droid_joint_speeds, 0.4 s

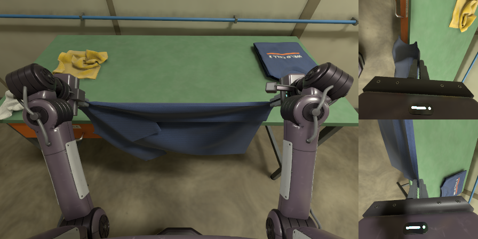R joints 16 7 7 119 32 -106 55, 537 -320 968, 52 0 -85, 85 0 52, 5. L joints 16 -1 14 120 11 -104 -114, 537 319 968, 53 0 -85, 85 0 53, 5. Torso joints 693. Base. Head 0 52. Camera 130 0 1397, 61 0 -79, 0 -100 0

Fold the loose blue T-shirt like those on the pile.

[-0.01, 0.01, -0.01, -0.04, 0.00, -0.01, 0.01, 0.94, -0.01, 0.02, -0.01, -0.04, -0.01, -0.01, 0.02, 0.94, 0.000, 0.000, 0.000, 0.000, 0.00, 0.00]
